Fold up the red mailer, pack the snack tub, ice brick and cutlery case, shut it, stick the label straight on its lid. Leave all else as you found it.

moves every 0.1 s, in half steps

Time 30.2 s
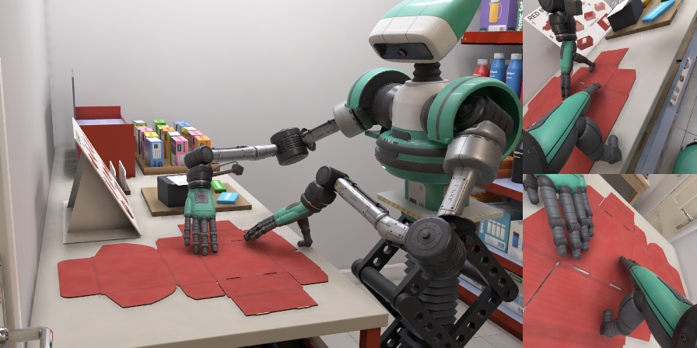C513 R468630617496599509517510402096t513517606i527646594m502657597r482645597l462624584e523580691 L519629609500599510596503473096t515484607i527357597m504347602r483355597l462376585e584599525

Rm499485516 L478506491
Ri499499502m503486515r501499502 L474506489
L480506490
L488506493
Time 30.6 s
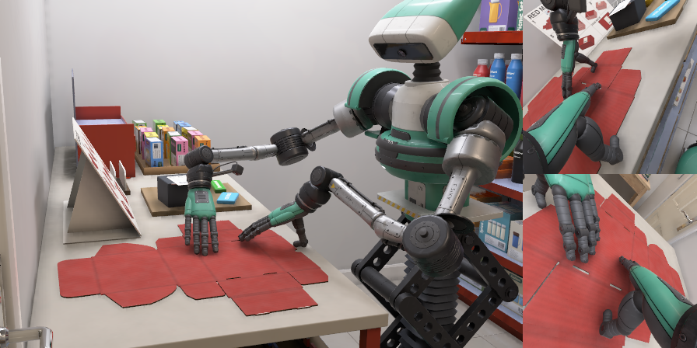C513 R468630616496600509518509402096t513517607i527645595m501656598r483645598l462624584e523580691 L516629608500599510596503473096t518486607i527357597m504347602r483355597l462376585e583598525

hold
hold
L494502498495500517500
L497498497489500532500
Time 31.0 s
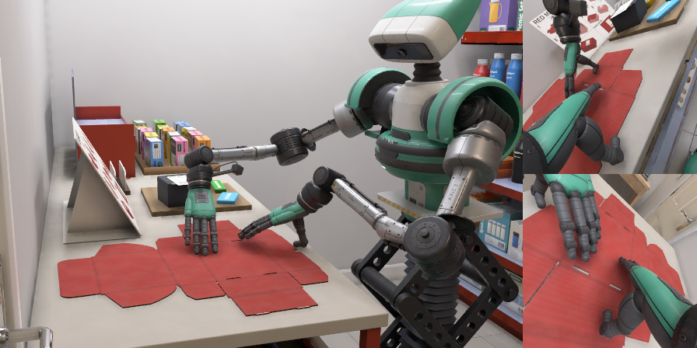C513 R468630616496600509518509402096t513516607i527644596m501656599r483645598l462624584e523580691 L516629608496600509596506473096t518486608i527357597m504347602r483355597l462376585e584598525

L499496497485500541500e523506492
L497494497484500543500
L497494497484500545500
L496494498483500547500
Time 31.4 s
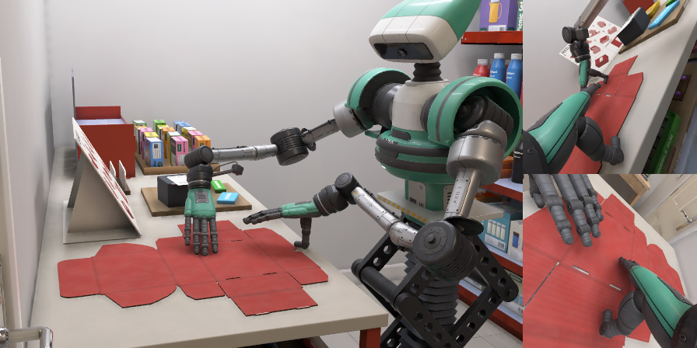C513 R468630616496600509518509402096t513516607i527644596m501656599r483645598l462624584e523580691 L516626608463593497589535471096t518487608i527357597m504347602r483355597l462376585e589600524

L496490498484502543500
L494486498487502538500
L493482495489500532500
L490478494491500527500
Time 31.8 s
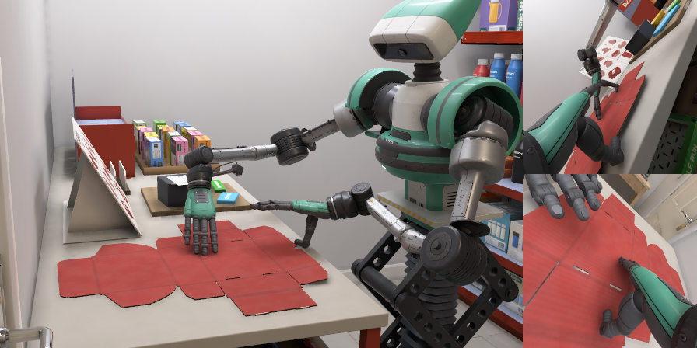C513 R468630616496600509518509402096t513516607i527644596m501656599r483645598l462624584e523580691 L516623608443582490579551467096t518487608i527357597m504347602r483355597l462376585e593603525

L481474492e492492493
L475472492497502507500e481488492
L470468490e479486493
L462464487
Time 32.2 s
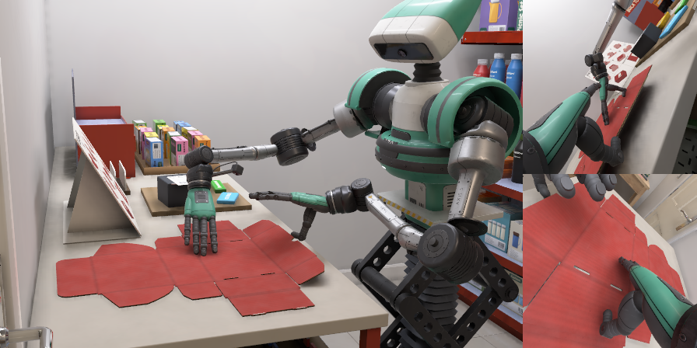C513 R468630616496600509517509402096t513516607i527644596m499655599r483645598l462624584e523580691 L513616607438578489576556466096t518488608i527357597m504347602r483355597l462376585e591601524

L455464484
L451472482501500498500
L446486480507504488500
L444494477516508476500
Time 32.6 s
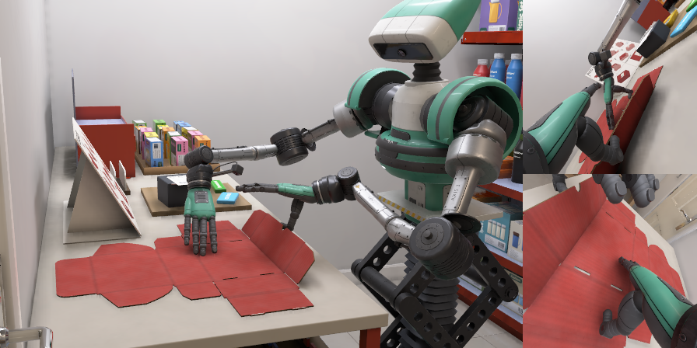C513 R468630616496600509517509402096t513517607i527644596m498655599r483645598l462624584e523580691 L505611604443582492579552467096t517486607i527357597m504347602r483355597l462376585e587598523

L447502461529510462500
L449508445536510459500
L450506432528506475500
L453502431514504497500e518464456
